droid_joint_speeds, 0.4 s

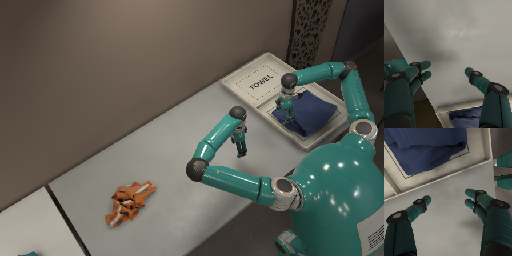R joints 116 66 -66 116 106 -97 -87, 434 -133 962, 0 0 -100, -97 26 0, 65, tips 0 -42 146, 12 40 147, -12 40 147. L joints 117 73 -69 120 -73 93 59, 425 161 958, 0 -1 -100, 96 -27 0, 65, tips 0 41 146, 12 -40 146, -12 -40 147. Torso joints 384. Base. Camera -355 841 2367, 55 -32 -77, -57 -82 -7

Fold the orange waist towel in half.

[0.00, 0.00, 0.00, 0.00, 0.00, 0.00, 0.00, 0.48, 0.000, 0.000, 0.000, 0.000, 0.000, 0.000, 0.000, 0.000, 0.000, 0.00, 0.00, 0.00, 0.00, 0.00, 0.00, 0.00, 0.48, 0.000, 0.000, 0.000, 0.000, 0.000, 0.000, 0.000, 0.000, 0.000, 0.000, 0.007, 0.178, 0.003]
